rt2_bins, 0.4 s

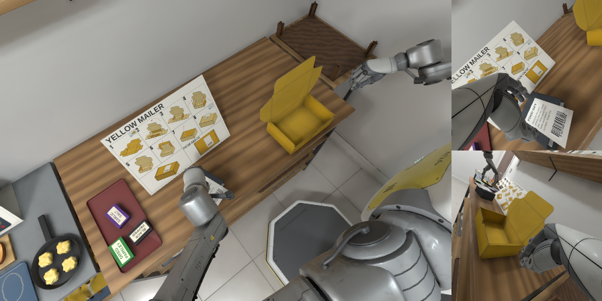R 436 -370 151, 21 22 -95, 64 70 31, 0, tips 18 47 134, 25 59 136, 7 55 135, -12 55 131. L 469 359 142, 0 -1 -100, -96 29 0, 66, tips 12 -10 134, 25 -92 135, 7 -92 135, -11 -93 131. Base. Camera 213 404 916, 37 -22 -90, -59 -80 -5

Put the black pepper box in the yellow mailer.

0 128 128 128 128 128 128 255 128 128 128 128 128 128 128 128 128 128 128 128 142 200 126 128 127 186 92 128 128 128 128 128 128 128 128 128 128 128 128 128 128 128
